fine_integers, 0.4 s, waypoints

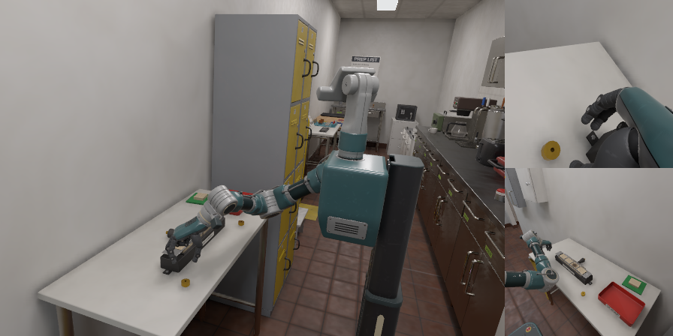R 495 159 91, 5 0 -100, 90 44 4, 46, tips 15 16 124, 24 78 126, 6 78 126, -10 41 66, -21 39 59. Base. Camera 22 953 665, 31 -91 -28, -94 -34 6
49520,15921,9072,16401,26346,404,4643,1486,1617,12414,2399,7753,12561,647,7767,12558,-1023,4072,6569,-2111,3932,5948,0,0,0

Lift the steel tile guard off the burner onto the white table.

56474,2107,12847,19229,23020,3262,7035,1486,417,12414,2398,8873,12556,647,8967,12558,-1029,4088,6589,-2118,3935,5937,5,9,0
